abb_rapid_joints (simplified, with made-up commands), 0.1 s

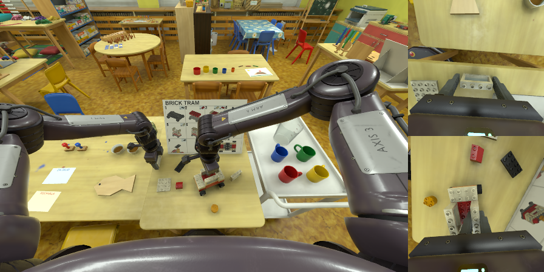R joints 103 11 -122 103 -58 5 -111, 410 -20 89, 1 0 -100, 93 37 1, 15. L joints 93 37 -126 86 -55 4 49, 504 241 20, 0 0 -100, 100 -1 0, 76. Torso joints 703. Base. Head -1 50. Camera 132 0 669, 64 -1 -77, -1 -100 0
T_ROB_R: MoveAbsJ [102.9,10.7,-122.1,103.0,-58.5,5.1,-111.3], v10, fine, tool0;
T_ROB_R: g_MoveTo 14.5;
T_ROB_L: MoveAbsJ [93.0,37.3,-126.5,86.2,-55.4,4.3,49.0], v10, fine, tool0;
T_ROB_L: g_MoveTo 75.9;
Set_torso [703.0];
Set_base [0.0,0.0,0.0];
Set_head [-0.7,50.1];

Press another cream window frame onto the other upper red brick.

T_ROB_R: MoveAbsJ [101.6,10.3,-123.0,102.0,-57.7,4.4,-111.9], v60, fine, tool0;
T_ROB_R: g_MoveTo 0.0;
T_ROB_L: MoveAbsJ [92.8,37.1,-126.5,85.7,-55.4,4.6,48.9], v20, fine, tool0;
